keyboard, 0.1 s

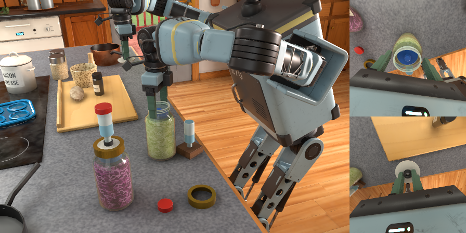R -199 364 1232, 0 100 1, -30 -1 95, 21. L -63 430 897, 0 100 0, 31 0 95, 82. Base. Camera 592, -2 46 89, 100 3 0

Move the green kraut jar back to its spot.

R> x21 L> x33
